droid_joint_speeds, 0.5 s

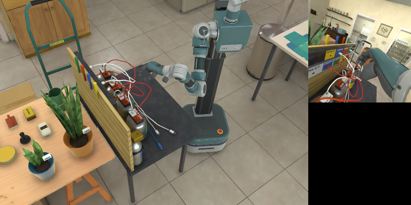R joints 42 5 29 113 -93 -94 46, 342 -529 1163, -13 -59 -79, -60 -59 54, 22, tips 15 29 124, 24 66 125, 6 65 125, -10 40 66, -22 39 59. Torso joints 736. Base. Camera 1500 -564 2334, -64 5 -77, 7 100 1

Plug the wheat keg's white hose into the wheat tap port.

[-0.64, 0.16, -0.60, 0.18, 0.08, -0.04, 0.40, 0.77, 0.000, 0.000, 0.000, 0.000, 0.000, 0.000, 0.000, 0.000, 0.000, 0.000, 0.000, 0.000, 0.000, 0.000, 0.000, 0.000, 0.000, 0.000, 0.000]
